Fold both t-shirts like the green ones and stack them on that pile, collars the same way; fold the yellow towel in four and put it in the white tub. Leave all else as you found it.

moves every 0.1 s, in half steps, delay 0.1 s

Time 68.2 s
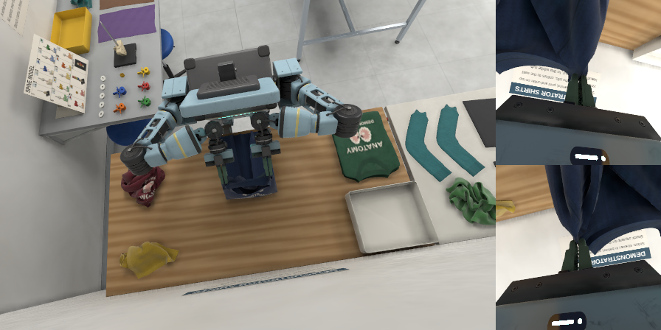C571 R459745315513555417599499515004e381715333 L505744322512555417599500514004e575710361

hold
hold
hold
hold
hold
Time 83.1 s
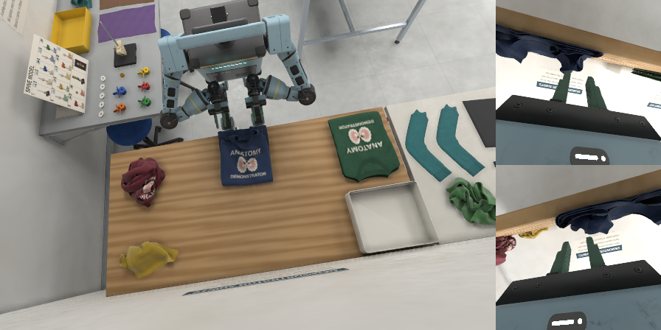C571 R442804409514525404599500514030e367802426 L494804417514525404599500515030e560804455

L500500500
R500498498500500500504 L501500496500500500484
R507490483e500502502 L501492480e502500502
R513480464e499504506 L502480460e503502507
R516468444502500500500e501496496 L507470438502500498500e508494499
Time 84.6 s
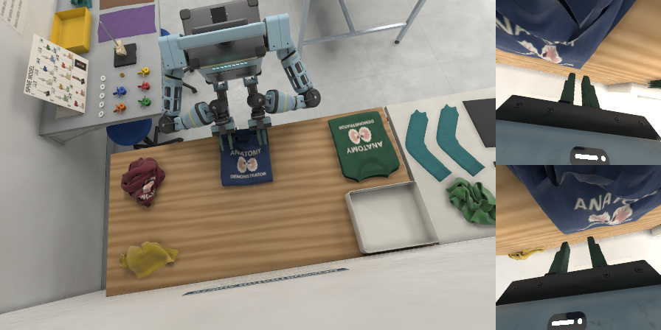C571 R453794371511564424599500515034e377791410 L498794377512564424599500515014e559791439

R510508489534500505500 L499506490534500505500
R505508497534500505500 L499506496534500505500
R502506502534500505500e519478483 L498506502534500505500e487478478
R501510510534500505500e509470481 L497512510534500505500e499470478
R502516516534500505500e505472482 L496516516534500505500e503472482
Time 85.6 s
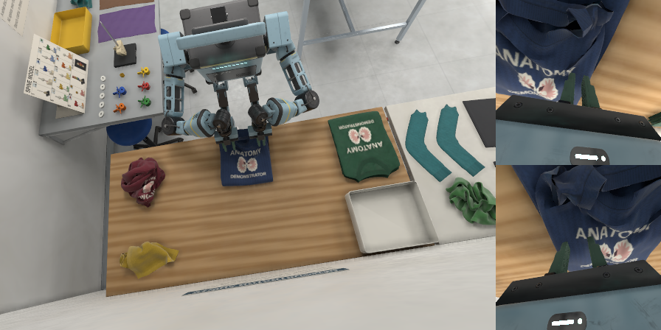C571 R455803376503597476599500514034e384781403 L496803382504597477599500514014e555782429

R496532542518500503500e486492498 L492532541516500502500e516492504
R499518524e490496499 L495516523508500503500e510496503
L497504508
L500500500502500500500
R500498500 L500500500
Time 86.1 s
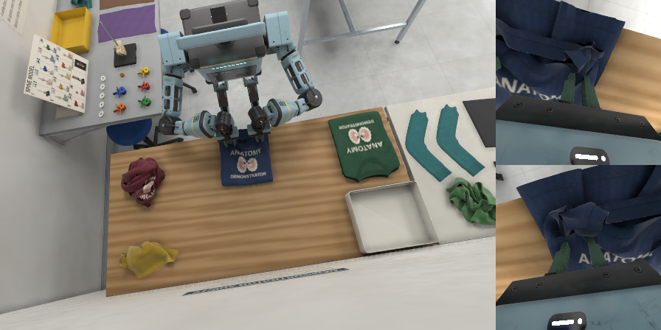C571 R454810385501599490599500514034e382779402 L494810391501599490599500514014e558780429

L500500500
R500500502 L500500502
R499502508 L499500508e506496501
R498502516e490492499 L498502516e510490501
R494500527e485482494 L496502526e514484500
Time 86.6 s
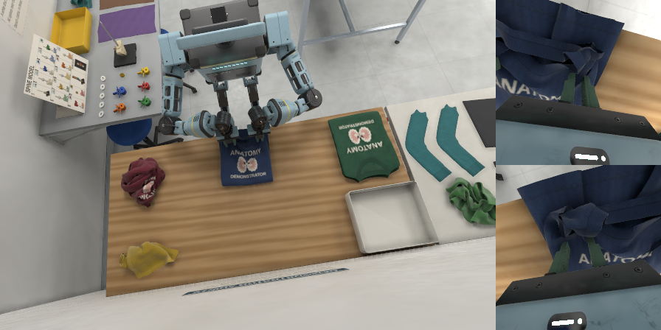C571 R454810386501599490599500514034e382780402 L494810391501600490599500514014e559779429

R493500533502500500500e483478493 L497502534e518480501
R493502535e483478493 L496502538e518478499
R493502535e483476493 L496500538500498500500e518476499
R491504537e483476493 L498502538e516476498
R490502539e485474494 L500502538e516476498
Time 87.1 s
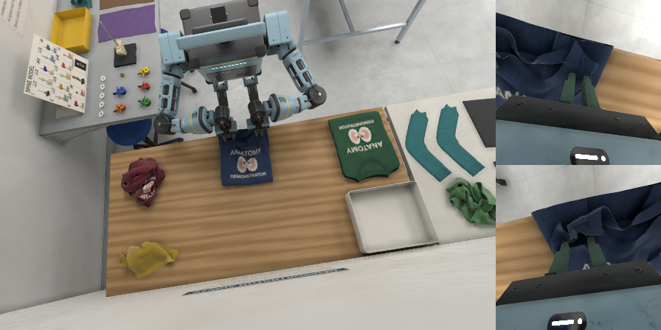C571 R452810394501600490599500514034e377774400 L493810400502599490599500515014e563774429

R488502541e485476494 L500504540e516476500
R488502539e487476494 L498504540e514476498
R485502530e484478496 L499502532e510480499
R483502518e482484499 L502500527e508484501
R480496509e479488503 L505496521
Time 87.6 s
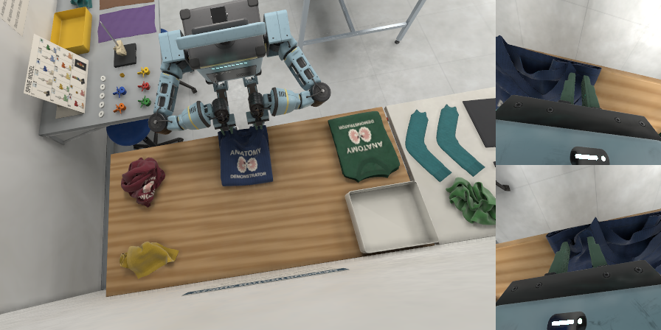C571 R449811404501600490599500514034e373767399 L493811410502599490599500515014e567768429

R479490505 L510490516
R476482500 L514482512
R474476500500498500500 L519476511
R471470502 L521470507e521466505
R471468502e471466502 L523468505e526452504
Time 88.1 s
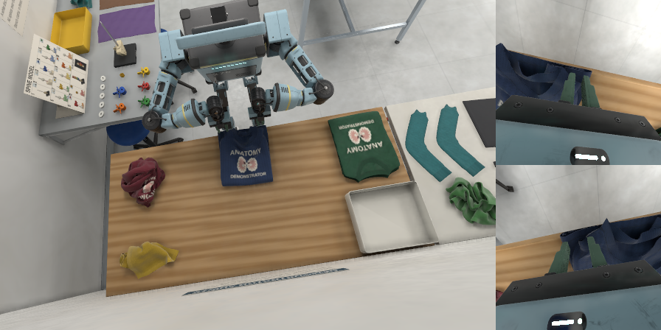C571 R443807406502600491599500515034e367764400 L496807415501599490599500515014e571765431

R475474502e474460500 L520472503e519462505
R482480501e482468501 L514480500
R490490501e490484501 L508490499
hold
L500500500
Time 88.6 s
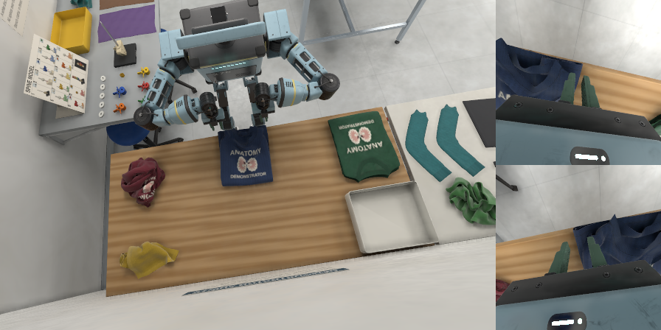C571 R437801406502600490599500515034e361757400 L501801416501600490599500515014e575757432

hold
hold
B499502496
B498506490
B498510483
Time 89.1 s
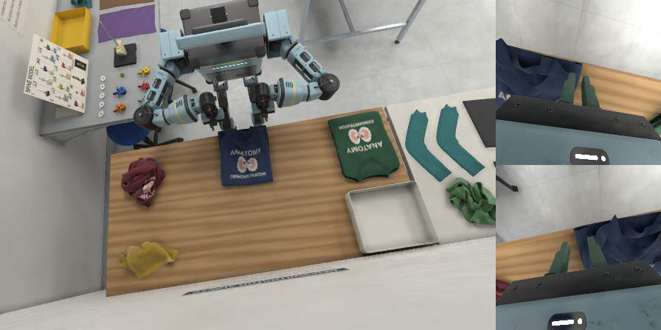C571 R437801407502600491599500514034e361757401 L500801415502600490599500514014e575757432

B497515476
B495519469
B494522463
R502498502 B494525458
B494529452
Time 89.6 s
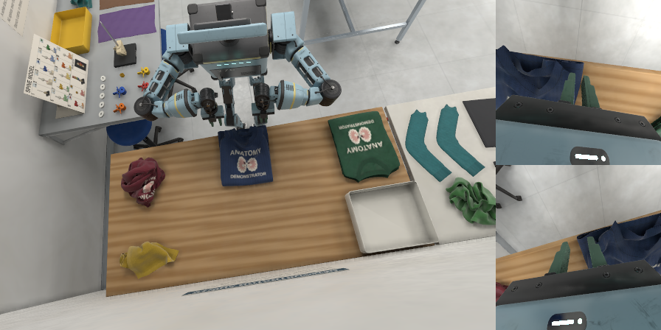C571 R436801413501600490600500503034e360757414 L500801415501600490600500503014e576757423

B493532447
B493534444
B493535441
B492536438
B492538436
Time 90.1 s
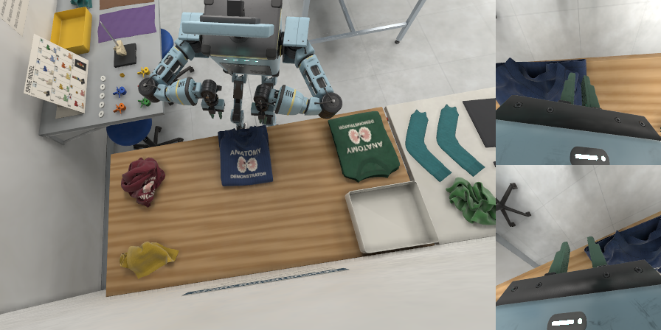C571 R436801425499600490598500482034e362757440 L499801413498600490598500482014e575757406

B492539436
B492539436
B492537438
B492536439
B493535441
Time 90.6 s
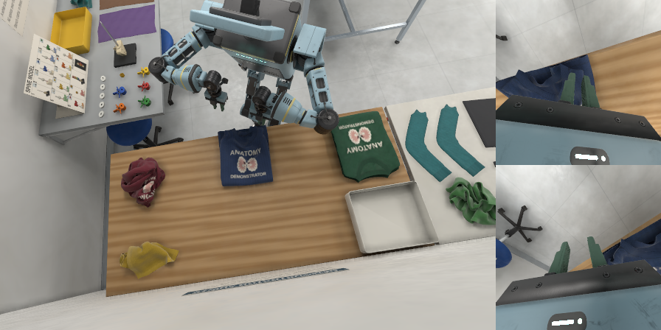C571 R439801438496600491591500459034e370757471 L497801411496600491591500459014e569757386

B493534444
B493531448
B494528453
B494525458
B495521464
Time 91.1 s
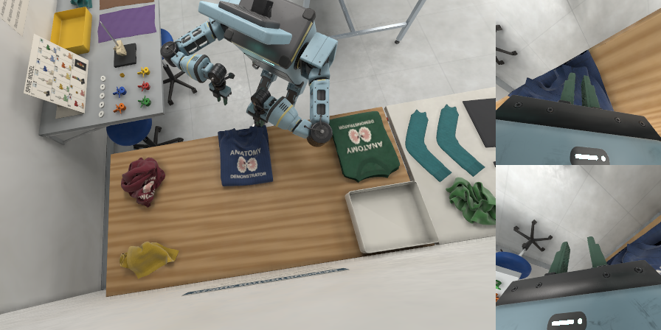C571 R444801447495600492581500442034e383757494 L495801410494600492581500442014e560757371

B496518470
B497514477
B497510484
B498505491
hold
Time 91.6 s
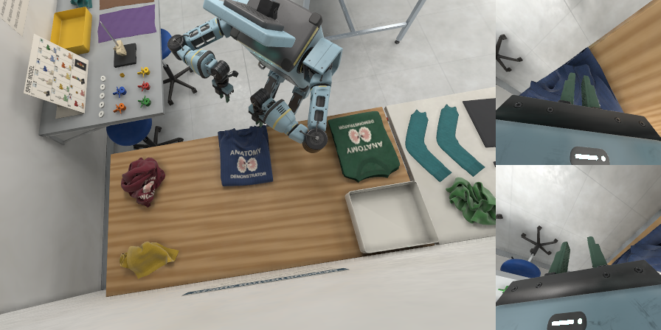C571 R446801452494600493576500435034e392757505 L494801410494600493576500435014e555757364

hold
hold
hold
hold
hold
